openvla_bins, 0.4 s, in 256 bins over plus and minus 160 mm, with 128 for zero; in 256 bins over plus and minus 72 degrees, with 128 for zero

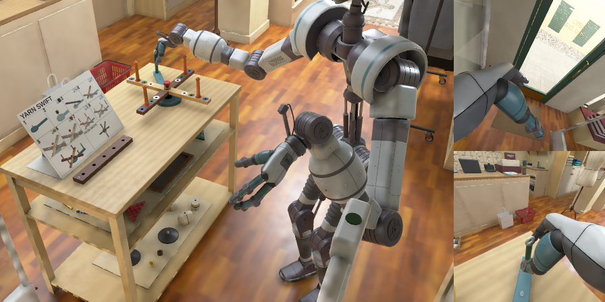R -385 -503 2442, -45 75 48, -21 -61 76, 31, tips 21 22 153, 22 93 155, 8 54 92. L 31 84 1210, -82 37 43, 8 -68 73, 119, tips 21 14 152, 30 -130 154, 6 -130 154. Base. Camera 1182, 1 -80 -61

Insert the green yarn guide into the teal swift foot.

139 113 119 128 128 128 66 128 128 128 128 128 128 128 128 128 128 128 128 128 128 128 255 128 128 128 128 128 128 128 128 128 128 128 128
